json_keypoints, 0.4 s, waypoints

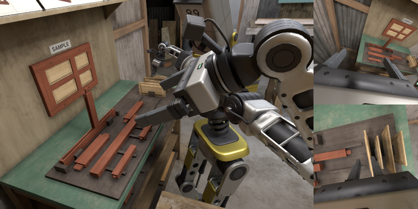R 120 -622 1019, 33 -21 -92, -55 -84 0, 30. L 344 328 1363, 65 -55 -52, -59 -80 10, 110. Base. Camera 423 644 1548, -21 -83 -51, -96 27 -5
{"right": {"points": [81.0, -597.0, 1129.6, 133.8, -601.1, 1019.1, 106.4, -643.0, 1018.9]}, "left": {"points": [266.0, 394.5, 1425.4, 305.6, 276.6, 1369.4, 382.9, 380.3, 1356.6]}, "base": [0.0, 0.0, 0.000]}

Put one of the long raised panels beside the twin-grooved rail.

{"right": {"points": [111.2, -621.7, 1077.8, 165.7, -628.3, 968.2, 137.6, -669.7, 968.1]}, "left": {"points": [266.1, 394.3, 1425.3, 305.8, 276.3, 1369.3, 383.1, 380.1, 1356.5]}, "base": [-0.2, -0.1, 0.000]}
